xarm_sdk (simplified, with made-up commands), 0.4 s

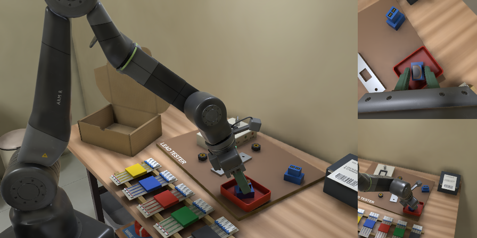R 358 -401 53, 24 -33 -91, -81 -59 0, 33. Camera -302 -662 573, 75 50 -43, 54 -84 -5
arm.set_servo_cartesian([357.7, -401.3, 53.1, 179.9, -24.1, -53.6])
arm.set_gripper_position(256)

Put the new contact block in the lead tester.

arm.set_servo_cartesian([360.5, -403.5, 82.1, 179.8, -23.6, -47.9])
arm.set_gripper_position(395)
